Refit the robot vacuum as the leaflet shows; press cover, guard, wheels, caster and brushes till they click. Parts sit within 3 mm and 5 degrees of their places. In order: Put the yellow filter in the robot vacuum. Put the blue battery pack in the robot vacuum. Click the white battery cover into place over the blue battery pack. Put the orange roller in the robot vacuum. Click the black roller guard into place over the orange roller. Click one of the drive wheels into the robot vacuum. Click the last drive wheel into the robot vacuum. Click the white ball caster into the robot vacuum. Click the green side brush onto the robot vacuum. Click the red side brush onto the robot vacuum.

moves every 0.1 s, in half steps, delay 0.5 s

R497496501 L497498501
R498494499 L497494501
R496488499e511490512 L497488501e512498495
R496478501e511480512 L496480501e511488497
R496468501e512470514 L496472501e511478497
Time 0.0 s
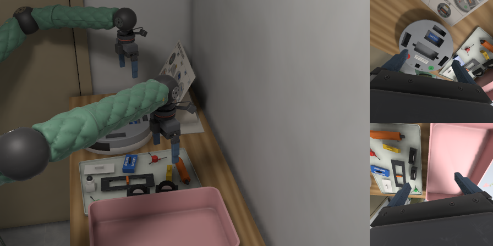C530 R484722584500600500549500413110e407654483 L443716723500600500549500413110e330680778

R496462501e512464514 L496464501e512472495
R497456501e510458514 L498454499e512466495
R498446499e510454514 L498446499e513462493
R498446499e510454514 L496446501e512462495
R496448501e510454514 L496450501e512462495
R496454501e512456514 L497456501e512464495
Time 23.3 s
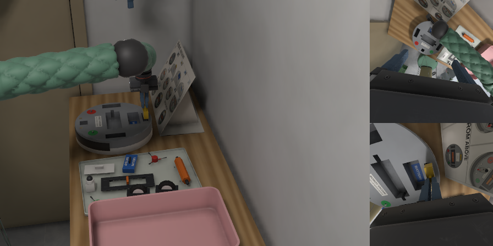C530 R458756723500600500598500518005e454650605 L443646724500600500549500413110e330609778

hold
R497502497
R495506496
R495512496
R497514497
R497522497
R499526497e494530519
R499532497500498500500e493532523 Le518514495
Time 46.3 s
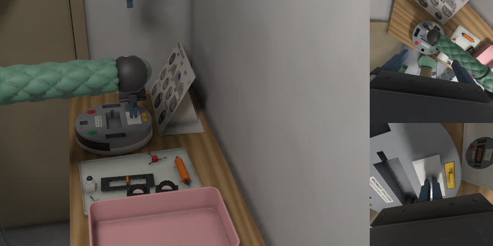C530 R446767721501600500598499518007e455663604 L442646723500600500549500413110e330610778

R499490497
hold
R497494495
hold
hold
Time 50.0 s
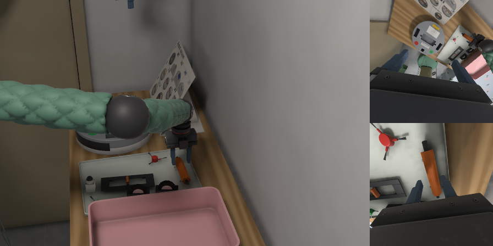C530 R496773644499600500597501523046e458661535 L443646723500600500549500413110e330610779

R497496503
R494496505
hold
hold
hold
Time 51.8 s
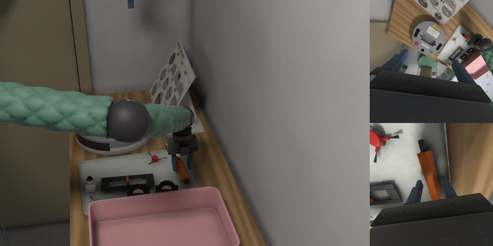C530 R496780644499600500597501523046e459664537 L443646724500600500549500413110e330610779

R496496499500500500460
R498496499500502500490
R497492501500500500490
R492476504500500500490e503496516
R486456512e505482518
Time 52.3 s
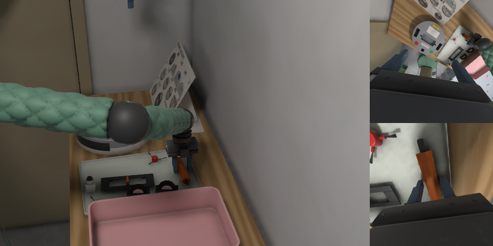C530 R496782644500600500597500523032e458666538 L443646723500600500549500413110e330610779

R466442533
R445440556
R430450570498502499500
R426462575e510494568
R425470577500502500500e509494572
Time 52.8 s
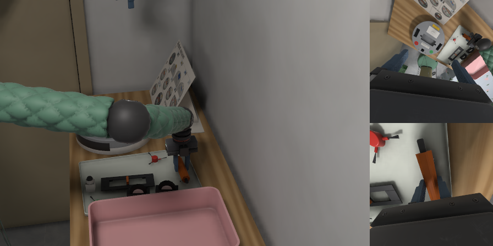C530 R496780644500600500597500523029e459665537 L443646723500600500549500413110e330610779

R423470578e508498576
R422472576e506500575
R422476576500502500500e504502581
R423476577e501506582
R423478577e499510582
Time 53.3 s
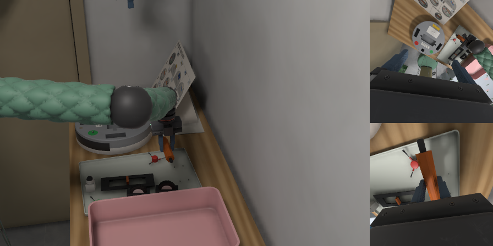C530 R480767661500600500598500522029e460659545 L443646724500600500549500413110e330610779

R423482577502502501500e497510583
R421484578e494508592
R423484578500502500500e491506596
R421488578e487516594
R421492578500502500500e484516596
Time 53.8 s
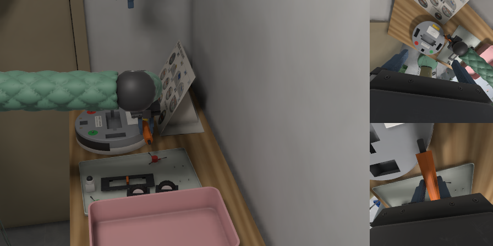C530 R462761679500600500598500520029e461656563 L443646724500600500549500413110e330610778

R423500577e481520595 Le514512496
R433508565e480524584
R443516553
R464518533502502501500
R481518515
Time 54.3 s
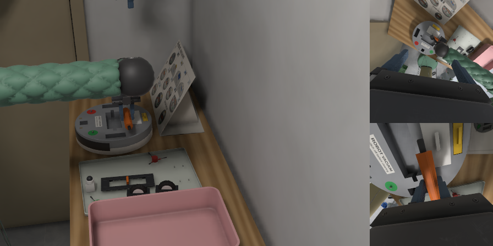C530 R442758701500600500598500519029e460655584 L443646724500600500549500413110e330610778

R495510503
R498502499
hold
hold
hold
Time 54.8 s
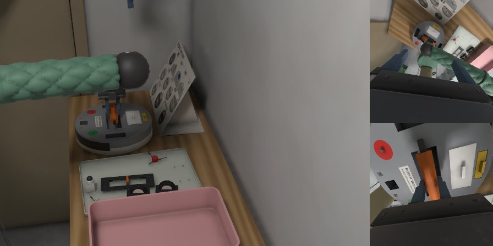C530 R425762717500600500598500517029e455659603 L443646724500600500549500413110e330610778

hold
R500498494
R502498492
hold
hold
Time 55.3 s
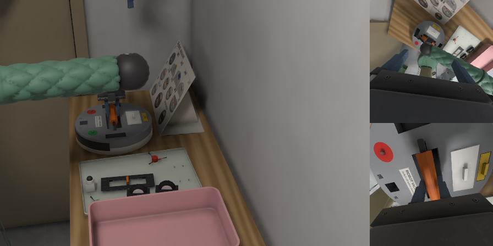C530 R425763718500600500598500517029e455661604 L443646724500600500549500413110e330610778

hold
hold
hold
R499496497
hold
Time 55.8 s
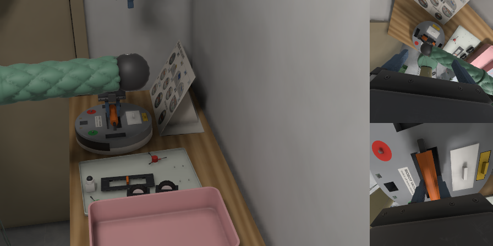C530 R425763717500600500598500517029e455661603 L443646724500600500549500413110e330610778

hold
R497500497500498500500
R497506497
R497512497
R499516497
R499520497
R499526496e494524511
R499530496e494526513
R499528497e494526513
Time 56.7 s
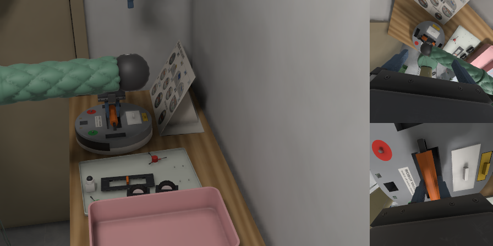C530 R425764717500600500598500518029e455661604 L443646724500600500549500413110e330610778

R499522497
R501510498
R499504497
R499502497
hold
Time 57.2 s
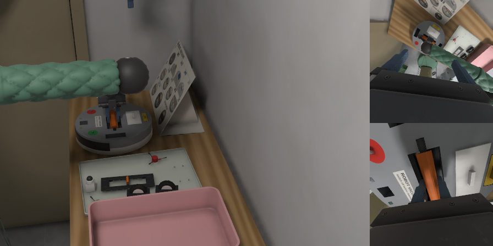C530 R425771717500600500598500518029e454665605 L443646724500600500549500413110e330610779

hold
R499498497
hold
hold
hold
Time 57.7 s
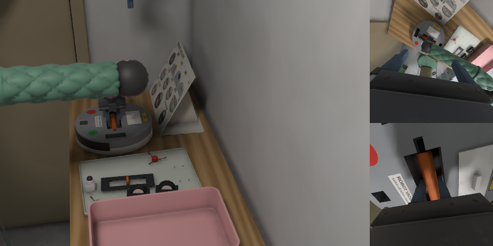C530 R425774717500600500598500518029e454667605 L443646724500600500549500413110e330610778

R499496497
hold
hold
hold
R499496497500500500510
R499496497500500500507
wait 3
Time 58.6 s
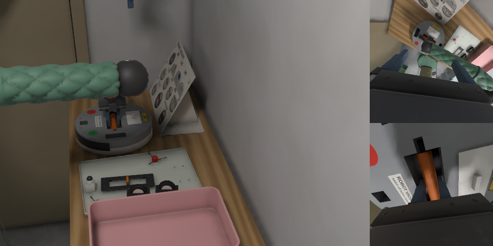C530 R425774717500600500598500518029e454667605 L443646724500600500549500413110e330610778

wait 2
R499486497
R499466497
R504456474
R514458435500500500492e518480443
R522472404e523480419
